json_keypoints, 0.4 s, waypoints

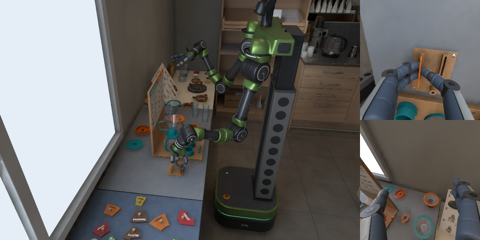R 597 -219 397, 85 40 -34, 42 -91 0, 126, tips 0 -75 146, 12 74 147, -12 74 147. L 446 484 38, -11 0 -99, 99 1 -11, 0, tips 0 8 145, 12 -7 147, -12 -8 146. Base. Camera 248 1663 1075, 14 -84 -52, -99 -16 -1
{"right": {"points": [494.5, -266.3, 438.1, 566.1, -152.5, 397.1, 627.6, -285.1, 397.1], "thumb": [0.0, -74.9, 145.6], "index": [11.5, 73.7, 146.7], "middle": [-11.5, 73.7, 146.7]}, "left": {"points": [459.8, 484.1, 157.3, 456.3, 483.9, 36.9, 436.4, 483.7, 39.2], "thumb": [0.0, 7.7, 144.9], "index": [11.5, -7.4, 146.6], "middle": [-11.5, -7.6, 146.1]}, "base": [0.0, 0.0, 0.000]}

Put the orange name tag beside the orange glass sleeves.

{"right": {"points": [494.5, -266.4, 438.0, 566.1, -152.6, 397.2, 627.5, -285.2, 397.1], "thumb": [0.0, -74.8, 145.6]}, "left": {"points": [458.6, 484.6, 167.6, 455.0, 484.3, 47.2, 435.2, 483.7, 49.5], "thumb": [0.0, -3.6, 139.2], "index": [11.5, 3.5, 141.7], "middle": [-11.5, 0.7, 142.1]}, "base": [0.1, 0.0, 0.000]}
